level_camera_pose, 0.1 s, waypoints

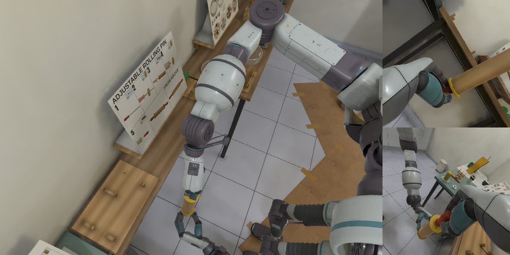R 55 860 304, -2 100 1, -16 1 -99, 12, tips 21 35 153, 24 79 154, 9 56 79. L 49 1161 297, -17 -3 98, 99 -2 17, 18, tips 20 -38 153, 29 -74 155, 6 -78 155. Base. Camera 1804, 5 83 55, 100 -6 0
R514715326498600501484501401012t500500500i500500500m500500500 L512790324483497598599498517018t500500500i500500500m500500500 B500500500

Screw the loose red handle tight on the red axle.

R514715326497600500463499407000t501512497i501490498m500499501 L512790324483498598598499517004t505474491i500517494m500510497 B500501500
